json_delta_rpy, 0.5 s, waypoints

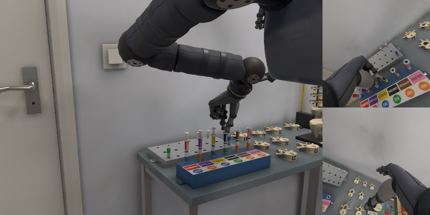R 530 -205 437, 0 0 -100, 100 0 0, 96, tips 15 -12 123, 21 106 124, 4 106 125, -13 107 122, -28 104 102. L 443 5 112, 6 0 -100, -98 -17 -6, 0, tips 15 -37 125, 16 -57 126, 6 -44 67, -10 -41 59, -22 -40 54. Camera -328 466 367, 93 -30 -21, -31 -95 -2

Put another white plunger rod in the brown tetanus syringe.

{"right": {"position": {"x": -0.2, "y": 0.0, "z": 0.3}}, "left": {"position": {"x": -0.3, "y": 0.2, "z": -1.9}, "grip": 0.11, "thumb": {"thumb_x": 0.0, "thumb_y": 9.1, "thumb_z": -0.4}, "index": {"index_x": -0.7, "index_y": -7.8, "index_z": -0.5}, "middle": {"middle_x": 0.0, "middle_y": 2.0, "middle_z": 4.0}, "ring": {"ring_x": 0.0, "ring_y": 0.0, "ring_z": 3.0}, "little": {"little_x": 0.0, "little_y": 0.0, "little_z": 3.0}}}
